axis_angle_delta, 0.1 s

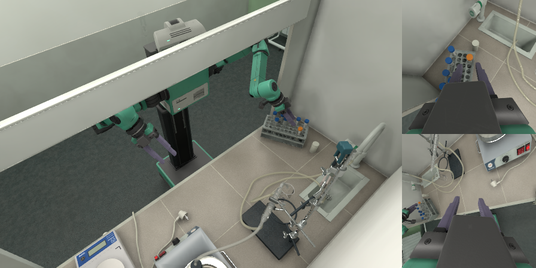R 447 -331 1175, 50 32 -80, -32 -80 -51, 46. L 554 293 1023, 49 40 -78, 65 -76 1, 32. Camera 952 -522 1892, -54 37 -76, 61 79 -5

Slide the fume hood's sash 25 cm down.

right position: -1.6 -2.6 4.1; rotation: 0.58 -0.57 -0.57 9.1; gripper: 4.2
left position: -3.3 -1.7 3.4; rotation: -0.66 0.69 -0.29 3.5
